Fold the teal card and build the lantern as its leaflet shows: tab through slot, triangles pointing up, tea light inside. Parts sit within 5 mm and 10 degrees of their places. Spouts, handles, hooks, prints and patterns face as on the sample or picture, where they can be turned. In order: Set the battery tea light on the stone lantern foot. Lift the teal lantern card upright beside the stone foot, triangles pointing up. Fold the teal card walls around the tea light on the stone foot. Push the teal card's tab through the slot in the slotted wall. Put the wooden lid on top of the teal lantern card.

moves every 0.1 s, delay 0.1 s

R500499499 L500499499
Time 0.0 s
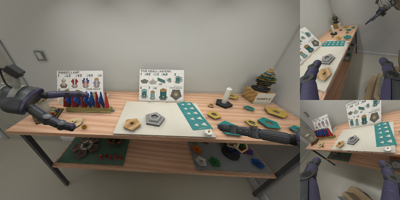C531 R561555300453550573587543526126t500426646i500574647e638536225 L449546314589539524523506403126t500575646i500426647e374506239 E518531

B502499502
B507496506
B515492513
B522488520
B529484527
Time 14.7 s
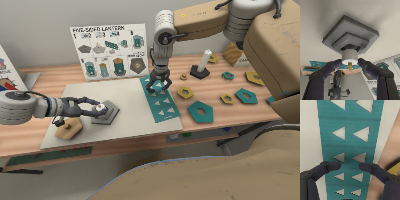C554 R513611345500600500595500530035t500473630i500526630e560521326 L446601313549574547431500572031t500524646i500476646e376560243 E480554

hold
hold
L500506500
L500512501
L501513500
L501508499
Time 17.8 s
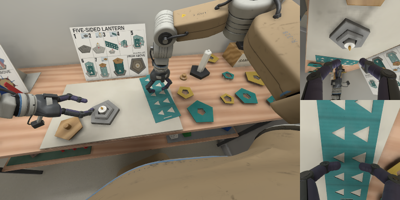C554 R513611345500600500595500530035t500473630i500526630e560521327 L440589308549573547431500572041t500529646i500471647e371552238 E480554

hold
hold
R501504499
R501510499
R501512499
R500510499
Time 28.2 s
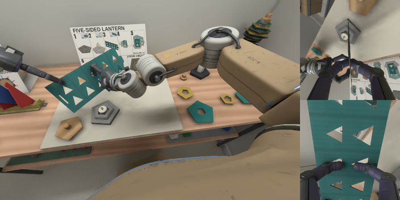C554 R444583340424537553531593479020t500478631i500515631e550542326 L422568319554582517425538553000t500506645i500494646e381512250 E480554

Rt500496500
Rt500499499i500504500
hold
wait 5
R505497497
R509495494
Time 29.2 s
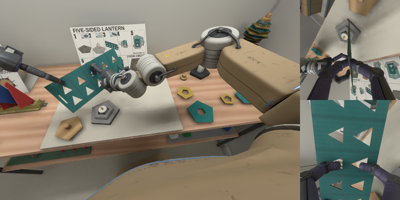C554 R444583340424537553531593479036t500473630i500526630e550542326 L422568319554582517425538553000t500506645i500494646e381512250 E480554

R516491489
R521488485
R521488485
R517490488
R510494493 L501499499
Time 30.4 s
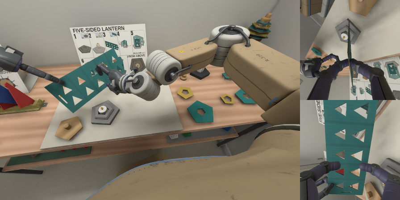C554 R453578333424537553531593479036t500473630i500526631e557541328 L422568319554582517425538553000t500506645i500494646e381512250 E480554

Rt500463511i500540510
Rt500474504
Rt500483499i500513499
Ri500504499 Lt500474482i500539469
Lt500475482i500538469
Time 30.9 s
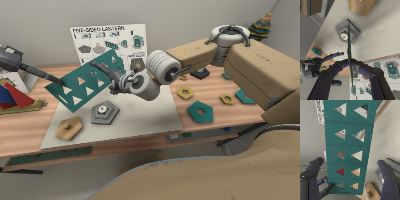C554 R453578333424537553531593479126t500428647i500573647e557541328 L422568319554582517425538553000t500506645i500494646e381512250 E480554

Rt500504500i500495500 L502499499t500474482i500539469
R504496499499500500500t500512500i500488500 L506498499503505503500t500475482i500538469
R508493500497500500500t500512500i500488500 L512497498505510506500t500474483i500539470
R512490501496500500500t500510499i500489499 L518498497507516508500
R516488501495500499500t500507499i500489499 L521499497508520508500
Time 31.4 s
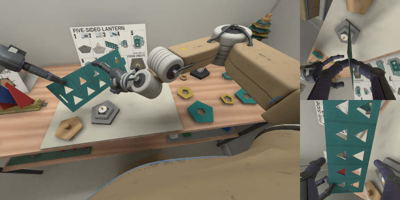C554 R455577333424538553531592477110t500436647i500563647e558541328 L424568319552584517427534560000t500506644i500495645e382511251 E480554

R519485502493500499500t500505500i500489500 L523501497509522508500
R522482503491500499500t500505500i500488500 L523501497510522506500
R526480504490500498500t500506500i500487500 L523501497510523506500
R529479504489500497500t500508500i500488500 L521499497510521505500
R531478504487501497500t500508500i500488500 L517496498510517504500
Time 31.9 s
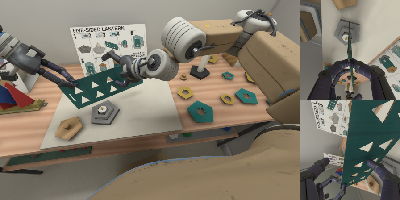C554 R466569335425547546533587464080t500447646i500544646e566533328 L435569318546588511456512589000t500506644i500495645e387507255 E480554

R531477504486501497500t500508500i500488500 L511495498509512503500
R530478504485501497500t500508500i500488500 L505496499505506501500
R529479504484501496500t500508500i500488500 L502498499
R529480504484501496500t500509500i500495500 L501498499500500500500
R527482504484502495500t500512500i500495500
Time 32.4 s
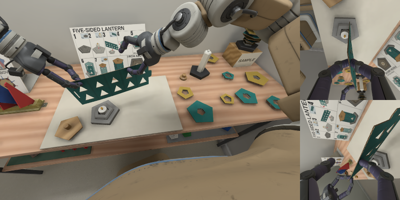C554 R481559337429562533536573442051t500460646i500527647e582523326 L439568318545588513469501595000t500506644i500495645e388506255 E480554

R525485503484502495500t500512500 L500499498
R522487503483502494500t500505500i500499500
R519490502484503494500t500507498i500487497e502486495
R516493501484503493500t500504500i500499500e499485496
R514495501484503493500t500508498i500491497e496482495
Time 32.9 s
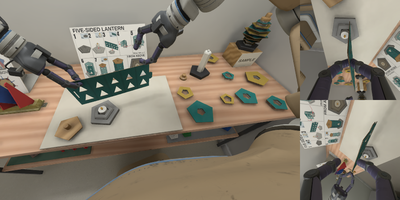C554 R493553339436575516539550422030t500473645i500520645e589516322 L439568318545589513469501595000t500506644i500495645e388506255 E480554

R512497501485504493500t500501501i500505502e493482496
R509500501485504492500i500505501e489483497
R507503500485504492500t500498501e484484498
R504505499486504492500e481486499
R501506499487505492500i500501500e479486499
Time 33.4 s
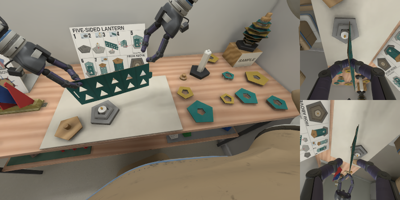C554 R499554339447585498538521410031t500475646i500524646e585508320 L439568318545589513469501595000t500506644i500495645e388506255 E480554

R499507498489504492500e478487499
R499508498491503493500e479489499
R499506498493502495500e483492499
R499504499495502497500e488495499
hold
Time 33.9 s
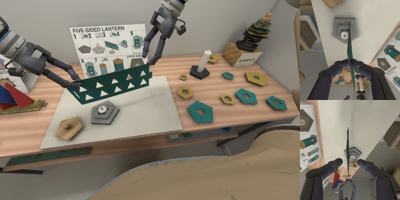C554 R499558339456589485534501406032t500475646i500524646e577502319 L439568318545589513469501595000t500506644i500495645e388506255 E480554

hold
hold
Li500540469
hold
hold
R500499498 L499498499
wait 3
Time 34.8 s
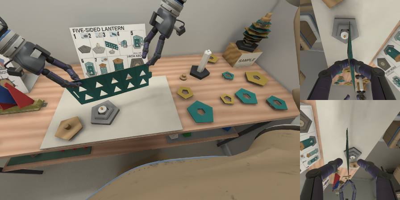C554 R498558339457589485533500406032t500475646i500524646e576501319 L439568318545588513469501595000t500506644i500495645e388506255 E480554

R501499498 B501500505
B505501519
B510502537
B515502553
L498500499 B516502559
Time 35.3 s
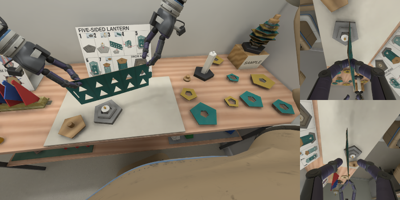C554 R498558339457589485533500406032t500475646i500524646e573501322 L439567318544589513469501595000t500506644i500495645e387506254 E480554

B516503558
B513503548
B508501529
hold
hold
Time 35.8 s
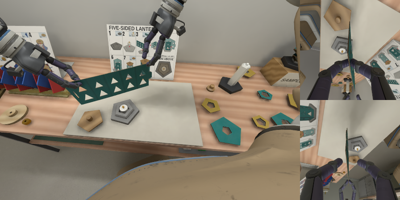C554 R499558338457589484533500406032t500475646i500524646e577501319 L439568317545588513469501595000t500506644i500495645e389506254 E480554

hold
hold
hold
hold
hold
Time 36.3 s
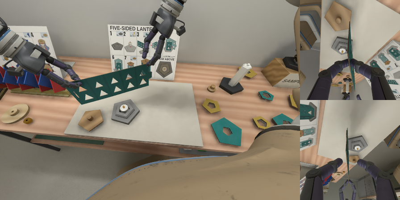C554 R498558339457589485533500406032t500475646i500524646e576501319 L439568318545589513469501595000t500506644i500495645e388506255 E480554

hold
R495504500501499500500t500505500i500495500
R490510501501498500500
R488514500t500505500
R490515499501499501500t500505500i500495500
R492514497t500505500i500495500
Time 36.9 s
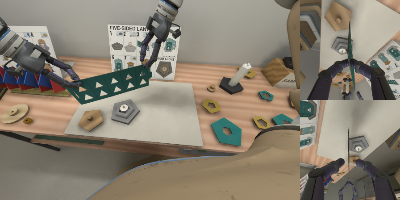C554 R495562339457589484535500406023t500480646i500520646e573503320 L439568318545589513469501595000t500506644i500495645e388506255 E480554

R495511497t500505500i500495500
R497506497500500500500t500505500i500495500
Rt500505500i500495500
Rt500505500i500495500
Rt500505500i500495500
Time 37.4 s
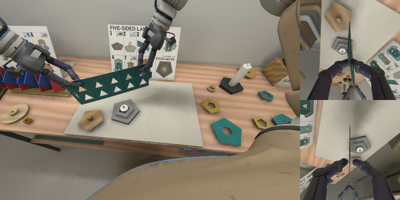C554 R493567339457589485536501407009t500488646i500513647e572506322 L439568317545589513469501595000t500506644i500495645e388506255 E480554

Rt500505500i500495500
Rt500505500i500495500
Rt500501500i500499500
Rt500511494i500483491
Rt500521487i500468479
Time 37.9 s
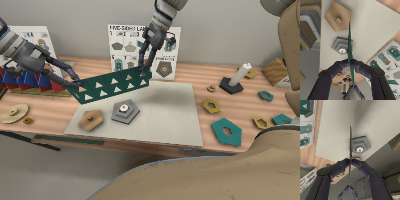C554 R493567339457589485535501407000t500493647i500509647e572506322 L439568317545589513469501595000t500506644i500495645e388506255 E480554

Rt500529480i500459468
R501499498i500460469
R503502496500501500500 L501502499500501500500
R505506494499503500500t500527482 L502507499499503500500
R505513494499503499500 L503514499499503499500
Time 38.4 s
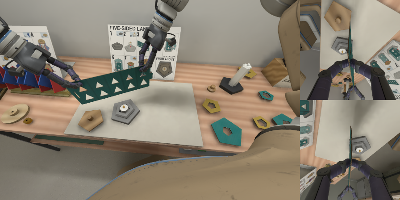C554 R493568338457589485535501406000t500495645i500507646e573506322 L439568318545588513469501595000t500506644i500495645e388506255 E480554

R504517495499503499500 L503518499499502499500
R503513495500505500500 L502513497499498500500
R502504494500508500500 L502504495500494500500
R503500492500511500500 L502498493501490501500
R502499491500513500500 L503499492500487501500
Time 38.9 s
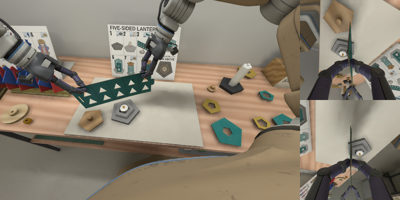C554 R495574336456589488525499403000t500495645i500507646e576511323 L440574317545588513467503594000t500506644i500495645e387510256 E480554

R502499491500516500500 L504500492500485501500
R502500491500519500500 L505500491500483500500
R501501489500521500500 L505500490500480501500
R501501487500523500500 L506501490499478501500
R501501486500524500500 L507502490500477501500
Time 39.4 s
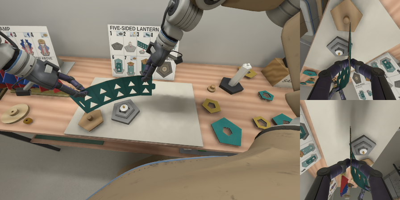C554 R495574332455589501497499400000t500495645i500507646e581512323 L442575314538589524443502582000t500506644i500495645e382511252 E480554

R500502486500526500500e489490498 L508503490500475501500
R498502487500525500500e483490499 L509503490500476501500
R498503487500525500500e478488498 L509503491500476500500
R497504487500524500500e474482495 L509503492500476500500
R497504487500524500500e470478492 L510503492501477501500
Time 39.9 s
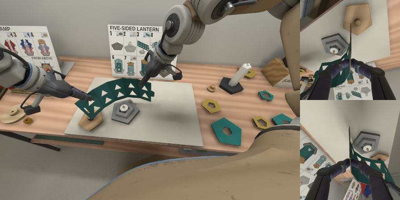C554 R495576327459589520455500411000t500495645i500507646e575508323 L445577310524590537415501552000t500506644i500495645e384510254 E480554

R497503488500523500500e468476488 L510504492501479501500e523484513
R496503488500523500500e465479487 L510504493500478500500e528479512
R495503488500523500500e462481485 L511504493500478500500e533477512
R495504489499523500500e462482482 L511504494500479500500e537477511
R494503489498523499500e463483479 L511504495498478501500e538482511
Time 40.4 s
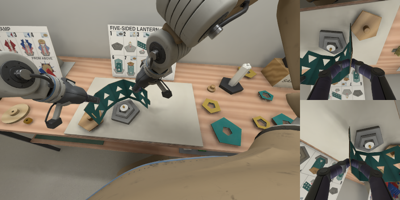C554 R493579321472589536421500439000t500495645i500507646e558496317 L450580306506589545401500512000t500506644i500495645e397501260 E480554

R493503490495523497500e466485478 L511503496494478500500e538485510
R493502492489523495500e474495486 L510503497488479499500e532490507
R492501493484523494500e481504496 L511502499483479497500e526496508
R492502493480523495500e486512503 L511502500480480495500
R493502495479522496500e489513506 L511502500480480494500
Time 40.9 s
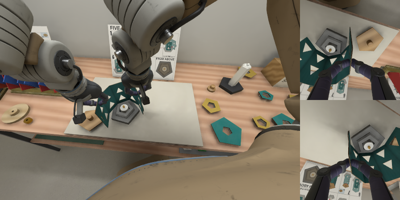C554 R489581317493596527403500475000t500495645i500507646e543491309 L455582305493596527403500474000t500506644i500495645e415494264 E480554

R494501495479522498500 L510502499481480492500e513508509
R493501495479523499500 L510502499481479491500e511508508
R493501496479523501500 L509502500482480489500e506513510
R493501497479523503500 L508502501482480488500
R494501497479522505500 L506503502483481487500
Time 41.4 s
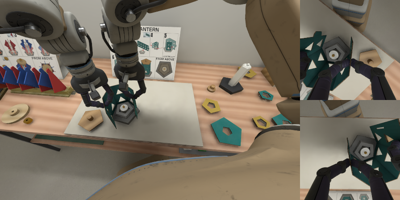C554 R486582314499600496401500512000t500495645i500507645e539499312 L460583305502600497417500445000t500506644i500495645e421498269 E480554

R495501497480521506500 L506503501485482486500
R495500498483519506500 L505503500487483487500
R496500498485517507500 L504502500489484487500
R497499498487515507500 L504502500491486488500
R497499498488513507500 L503502500492488490500
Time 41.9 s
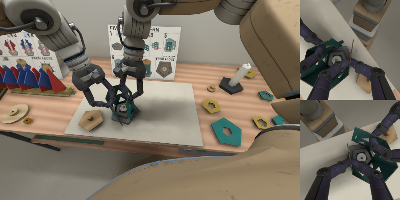C554 R482583312481592466412499548000t500495645i500507645e548509321 L464583306531592477440500420000t500506644i500495645e416507272 E480554

R498499498490511506500 L502502499494491492500
R498500498493508505500 L502502499496493493500
R498499498496505503500 L502502498498495495500
hold
hold
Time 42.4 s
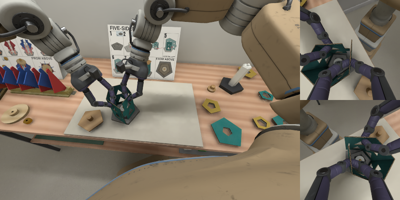C554 R481583312469586460421500561000t500495645i500507645e556517325 L465583306544586475451500413000t500506644i500495645e410513272 E480554

hold
R500499497499501501500 L502501497500499499500
R501499497500502502500 L502501497501498499500
R501499497500502502500 L502501496501497500500
R501499497500502502500 L502501496501497500500
R501499497500502501500
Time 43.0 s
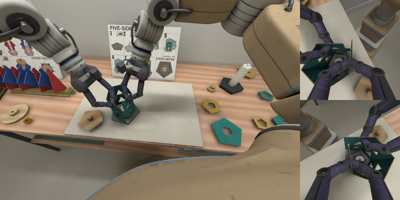C554 R481583312467586462422499563000t500495645i500507645e558518325 L465583306544587478454501411000t500506644i500495645e408514272 E480554

hold
hold
hold
R500499498499501501500
R500499498499502501500 L501501497500500499500
R501499498500502501500
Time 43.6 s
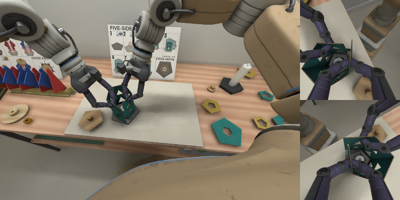C554 R481583312466587463424498565000t500495645i500507645e560518326 L465583306544587479456501410000t500506644i500495645e407514271 E480554

R501499498500502501500 L501501497501500500500
L501501497
R501499499499501501500 L501501497500500499500
hold
hold
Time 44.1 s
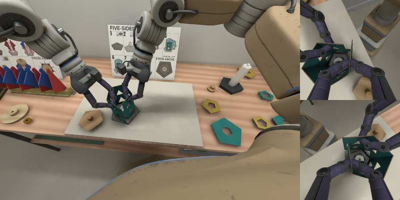C554 R481583312465587465425497566000t500495645i500507645e561519326 L465583306544588480456501410000t500506644i500495645e406514271 E480554

hold
L500501498500500499500
R500498498499499500500 L500501498500499499500
L500500498500496499500
L501500498500493499500
L501500498500492499500
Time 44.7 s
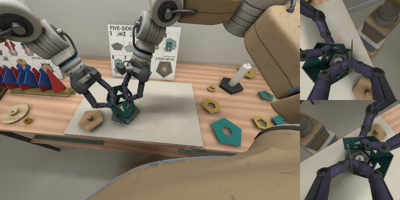C554 R481583312466587465425497566000t500495645i500507645e560518326 L465583306545587481459502409000t500506644i500495645e405515271 E480554

L502500498500492499500
R501499499499502501500 L502501499500490499500
R501499499499503501500 L502500500500487499500
R501499499499503501500 L501500500500486499500
R501499499499502501500 L501501500500486499500
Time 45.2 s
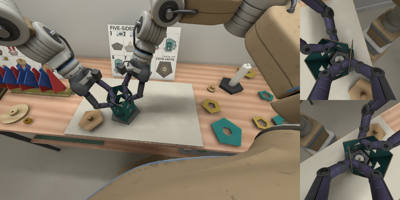C554 R481583312465587466426497567000t500495645i500507645e561518326 L466583306547587489475502403000t500506644i500495645e400518269 E480554

R501499499499502501500 L501500500500487499500
L501500500500488499500
L501501499500492499500
L501500499
hold
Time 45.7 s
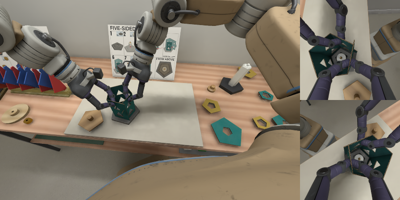C554 R481583312464587467428497569000t500495645i500507645e562519326 L466583307548587499495502400000t500506644i500495645e395521267 E480554

hold
R500499499499496500500t500515492i500477488 L500500499500506499500t500486493i500523487e503496501
R500499499500492500500t500501500i500499500 L500500499500510500500t500500501i500501500
Rt500498500i500502500 L500500499500508500500t500502500i500498500
R500498499500497501500t500496500i500504500 Lt500504500i500496500
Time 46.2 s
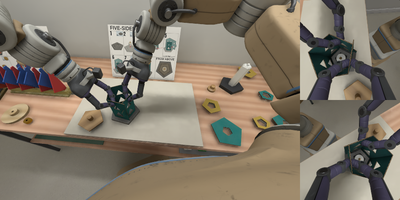C554 R481583312466587465424497565000t500494645i500507646e560518326 L466583307548588496489502401000t500507645i500494646e397519268 E480554

Rt500493500i500506500 L500499499t500506500i500493500
R501497499t500492500i500507500 L499497499t500507500i500492500
R504490502i500504500 L495489499t500504501i500494501
R508482506t500494500i500506500 L490482499501501500500t500506501i500493501
R514479509500496500500t500484500i500516500 L484477499504505500500t500513501i500487501
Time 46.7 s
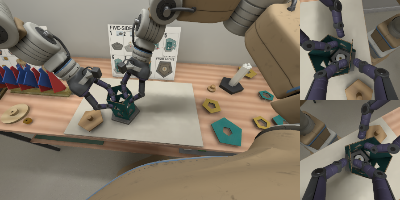C554 R482581313467587464422496563013t500485646i500515646e560517325 L465582307548587495486502401013t500515645i500486646e397518267 E480554

R520480511500490500500t500484501i500516501 L480478498508510499500
R526484511500485500500t500488500 L479485496514517499500
R528488510500481500500i500506500e497477491 L480494495518523499500
R530491510500479499500e492474488 L482500494520526500500
R530492510500479499500e486475487 L482502493520525500500
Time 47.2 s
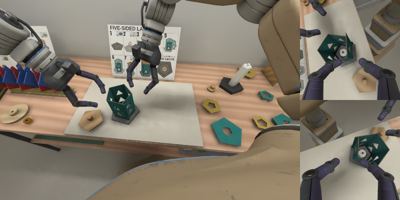C554 R491574318472587459414496551045t500468646i500530647e562508323 L456574307549587499469516406037t500528646i500474647e390513260 E480554

R529492509500480499500 L482504493520525501500
R528492509500480500500 L481505493520525501500
R525493508500482500500 L481507493520525502500
R520495505500486500500 L480508493521525503500
R511497502 L480509493520525503500
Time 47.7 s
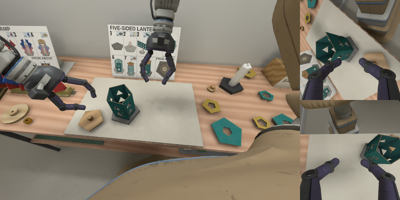C554 R506570324488587452402496517047t500468646i500532646e556497316 L447576304550586508433544440039t500528646i500473647e380514251 E480554

R505498500501497499500 L480510493521525504500e485505480
L482512493520525505500e486505481
L483512493520525505500e487508482
L484513494520525506500e489509484
R501500498 L486513496521524506500e490509484
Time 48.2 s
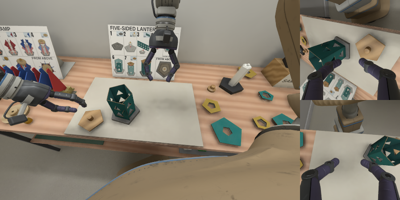C554 R510569325493587451400496507047t500468646i500532646e554495315 L437582301550585517414551493039t500528646i500473647e372518240 E480554

L487514496521524507500
L489515496521524507500
L492515497521524508500
L495515499521524509500
L498515500520523509500
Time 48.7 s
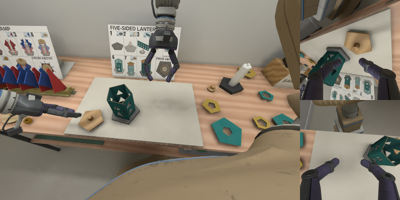C554 R510569325493587451400497508047t500468646i500532646e554495315 L429591300550582528420532551039t500528646i500473647e368523232 E480554

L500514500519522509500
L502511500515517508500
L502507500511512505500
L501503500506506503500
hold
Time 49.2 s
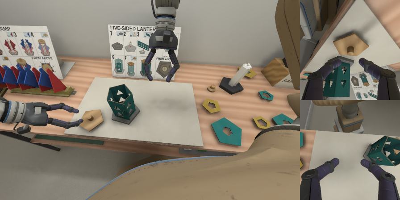C554 R510569325493587451400497508047t500468646i500532646e554495315 L428597300549580534439504579039t500528646i500473647e366527230 E480554

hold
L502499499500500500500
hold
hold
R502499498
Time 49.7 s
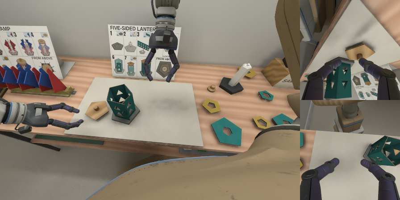C554 R510569325493587451400497508047t500468646i500532646e554495315 L428598301549579535442500581039t500528646i500473647e366528230 E480554

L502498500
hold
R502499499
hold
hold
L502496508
